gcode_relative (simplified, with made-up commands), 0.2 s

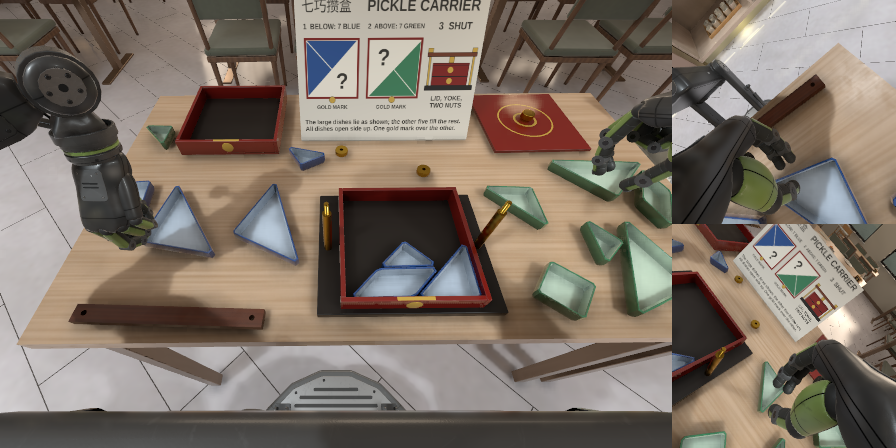R 368 -370 220, -1 0 -100, 92 38 -1, 18, tips 14 30 124, 23 63 126, 6 64 125, -10 40 66, -21 39 59. L 373 321 103, 33 -1 -95, 95 -2 33, 19, tips 15 -30 125, 24 -64 126, 7 -64 125, -10 -40 66, -21 -39 59. Base. Head 0 55. Camera 93 -1 499, 57 0 -82, 0 -100 0

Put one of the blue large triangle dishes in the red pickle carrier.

T2 G91 G1 X0.0 Y-0.6 Z-23.5 A0.0 B-0.7 C-6.3 S18.9
